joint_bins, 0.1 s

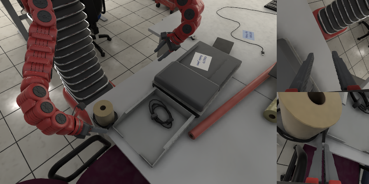R joints -2 18 20 7 60 -31 39, 666 -245 33, 24 58 -78, 89 19 42, 3. L joints -10 34 13 -5 -2 -37 58, 576 202 167, -47 -16 -87, -85 34 40, 44. Torso joints 671. Camera 981 -352 730, -42 43 -80, 69 72 2

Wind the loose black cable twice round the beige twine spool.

125 124 131 132 135 129 140 0 128 128 128 128 128 128 128 140 128
